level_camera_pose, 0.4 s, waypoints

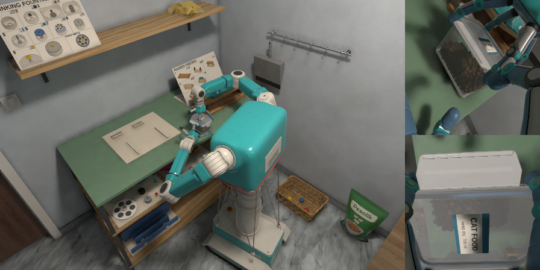R -91 1086 1475, -1 100 0, 4 0 100, 126, tips 0 -73 122, 75 0 121, 0 73 122, -76 0 121. L -118 1094 1368, 24 24 94, 6 -97 23, 44, tips 0 29 111, 96 0 109, 0 -29 111, -95 0 109. Base. Camera 1167, -5 64 77, 100 7 0
R477771619499600500504500600126t500500500i500500500m500500500r500500500 L470773592524524594506403523044t500500500i500500500m500500500r500500500 B500500500

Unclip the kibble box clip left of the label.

R478771619499600500555500583117t499527505i440497501m497463505r563497501 Lr500500499
